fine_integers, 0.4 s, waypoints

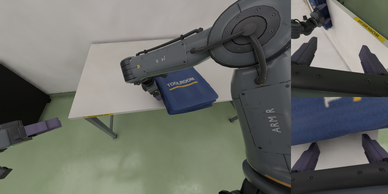R 519 -225 833, -5 -44 -90, -99 11 1, 94. L 459 240 955, 23 -88 -42, 39 48 -79, 94. Base. Head -23 57. Camera 224 -27 1317, 50 -21 -84, -39 -92 0
51890,-22529,83290,18486,-20538,4281,9400,45910,23979,95535,3170,23287,-13913,9363,0,0,0,-3989,9991

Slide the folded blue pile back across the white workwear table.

51655,-26440,83260,18623,-20948,3938,9400,45913,23936,95515,3100,23347,-14042,9363,9,42,0,-3994,9990
